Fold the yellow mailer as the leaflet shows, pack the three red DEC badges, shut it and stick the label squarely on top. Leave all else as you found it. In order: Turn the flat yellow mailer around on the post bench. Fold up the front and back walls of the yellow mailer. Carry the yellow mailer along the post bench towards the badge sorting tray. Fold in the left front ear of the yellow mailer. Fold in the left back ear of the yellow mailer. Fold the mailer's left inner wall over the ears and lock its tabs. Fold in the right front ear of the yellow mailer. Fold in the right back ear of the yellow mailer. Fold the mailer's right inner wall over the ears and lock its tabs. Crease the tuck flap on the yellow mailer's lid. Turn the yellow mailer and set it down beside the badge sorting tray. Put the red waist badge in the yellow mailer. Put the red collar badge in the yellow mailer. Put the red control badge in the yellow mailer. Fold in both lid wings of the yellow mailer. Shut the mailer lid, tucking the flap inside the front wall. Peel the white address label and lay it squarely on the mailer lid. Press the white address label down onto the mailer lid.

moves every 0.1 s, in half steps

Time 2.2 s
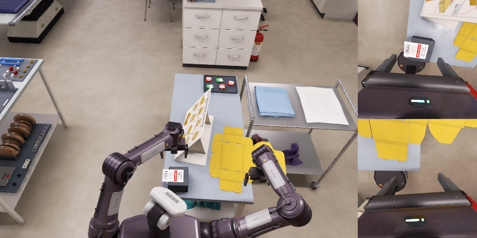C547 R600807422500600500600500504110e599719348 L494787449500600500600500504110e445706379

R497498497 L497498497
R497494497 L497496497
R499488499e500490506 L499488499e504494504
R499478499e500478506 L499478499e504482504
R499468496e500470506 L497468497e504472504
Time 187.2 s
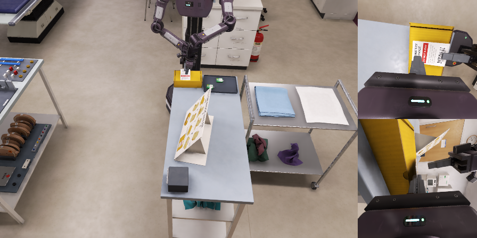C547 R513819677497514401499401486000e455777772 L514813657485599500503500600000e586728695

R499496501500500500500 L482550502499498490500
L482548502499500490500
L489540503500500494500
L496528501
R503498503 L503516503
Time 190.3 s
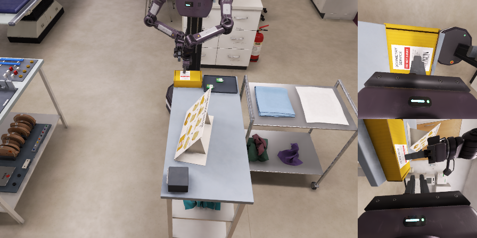C547 R501806695498514401499401486012e439771790 L511821673490599500502500600000e585735698

L503522525
L501518513
L500512506
hold
hold
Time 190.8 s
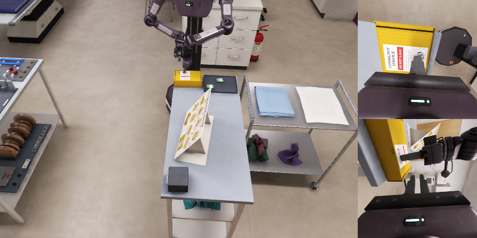C547 R501806695498514401499401486012e439771790 L511823676490599499502501600000e585736699

hold
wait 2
R501498501500500500528 L506472503501500501540e511480491
L513434499501500504500e528450480
R500498503 L532418487500500511500e559432480
L555424481500500517500e585446494
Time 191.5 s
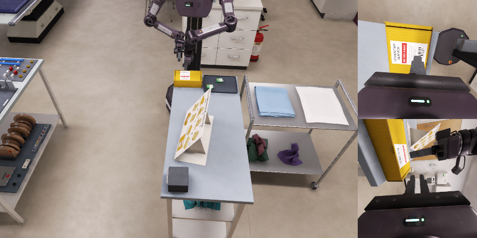C547 R501806694498514401499401486012e439771790 L513814675488599500502500600000e593727695

L565430477500500520500
L568432474502502521500
L566434473502502521500
L559438474500500520500
L535460487
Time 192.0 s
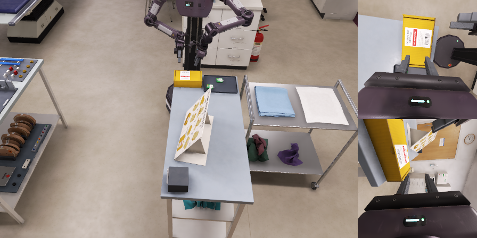C547 R501806695498514401499401486040e439771790 L532794667467594500502500600040e619720701

hold
L499500501500500500500
hold
L499500501
hold
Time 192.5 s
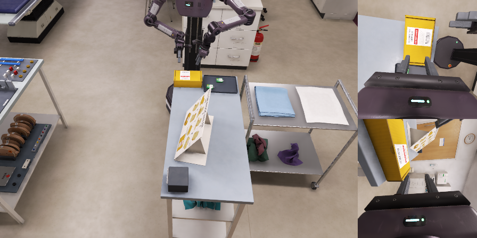C547 R501806695498514401499401486040e439771790 L533792666466594500502500600040e620719702

hold
L500498503
hold
hold
hold
